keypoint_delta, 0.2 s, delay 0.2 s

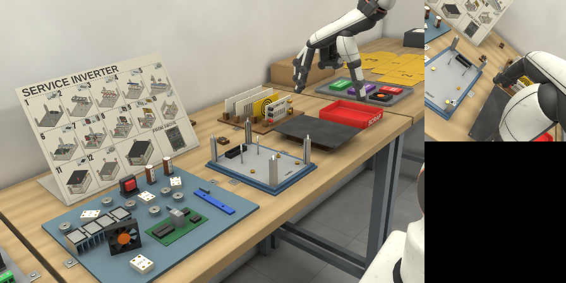R 259 321 953, 0 100 0, -77 0 64, 136, tips 21 -14 176, 34 142 179, 9 147 178, -14 57 94, -31 55 85. Base. Camera 512, -3 42 91, 100 7 0

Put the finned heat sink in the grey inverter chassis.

R399514461474500518524500481t500520501i500487499m500479500r499500501l500500500 B500500500
